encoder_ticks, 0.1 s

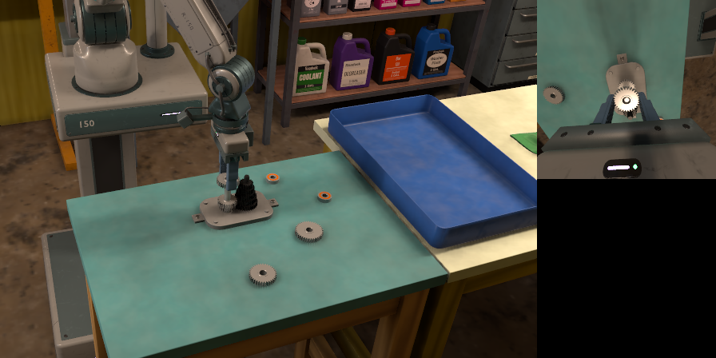R joints 1 34 29 117 -27 36 -42, 472 176 895, 0 1 -100, -100 3 0, 42. Torso joints 535. Base. Camera 1511 -169 1676, -75 31 -58, 34 94 7
2058,2436,2383,3374,1737,2458,1575,42,535,0,0,2048

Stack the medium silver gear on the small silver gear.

2050,2449,2372,3375,1727,2444,1583,32,535,0,0,2048
